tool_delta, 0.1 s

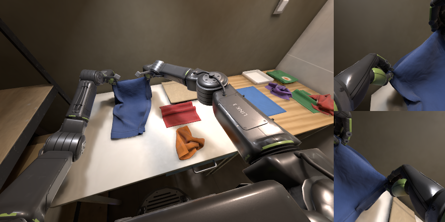R -131 415 663, -17 93 33, -43 -37 82, 0, tips 21 44 122, 22 60 126, 4 53 124, -13 51 122, -27 53 110. L -334 414 606, -3 93 36, 9 36 -93, 0, tips 16 -45 122, 24 -59 126, 4 -57 125, -13 -51 122, -28 -53 109. Base. Head -12 48. Camera 1383, 0 75 66, 100 0 0

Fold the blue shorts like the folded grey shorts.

R503488488502500500500t497521489i498482492m501495498r500500500l500500500 L503511489499500500500t502479490i497518493m501509496r500500500l500500500 B500500500
